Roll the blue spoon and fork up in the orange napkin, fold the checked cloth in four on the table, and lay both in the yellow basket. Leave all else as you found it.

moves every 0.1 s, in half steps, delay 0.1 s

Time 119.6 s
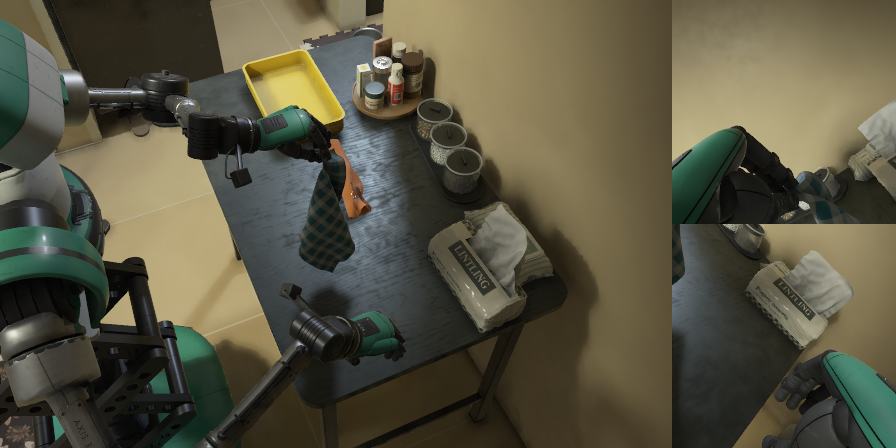C552 R511748375500600499581500559034t515522624i521571626m504571625r488571621l472574609e432710301 L492703448549585519421553469000t514460625i522447626m504448626r487453621l472451609e412710499

hold
hold
hold
hold
hold
L536502496500504500500
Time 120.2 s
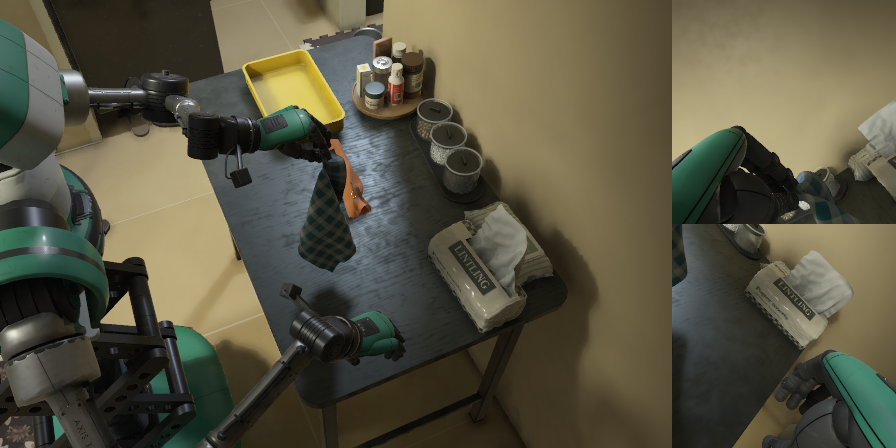C552 R511748375500600499581500559034t515522624i521571626m504571625r488571621l472574609e432710301 L492703448549585519421553469000t514460625i522447626m504448626r487453621l472451609e412710499

L569504491500510500500
L586506491500512500500
L586506491500512500500
L586506491501512498500e523480477
L583508490501512498500e523480478
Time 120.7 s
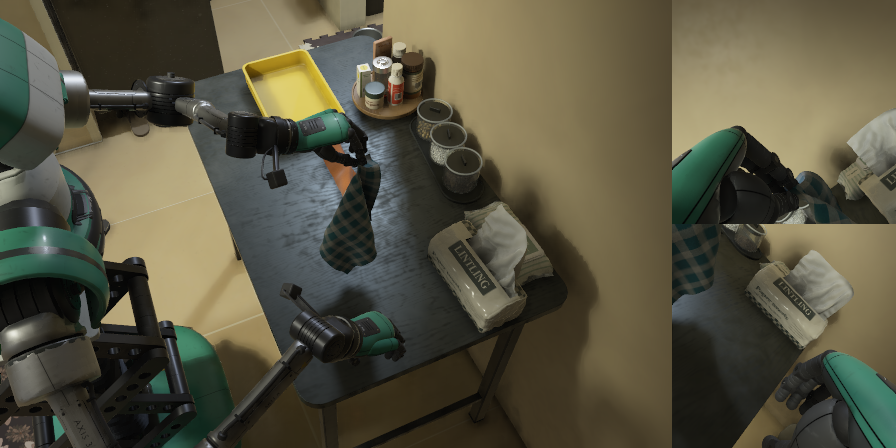C552 R511748375500600499581500559034t515522624i521571626m504571625r488571621l472574609e432710301 L508704446550585516419552475000t514460625i522447626m504448626r487453621l472451609e416708495

L565524492499514497500
L544544495499516497500
L513556500499514497500
L483560505501512498500
L459558507501508498500
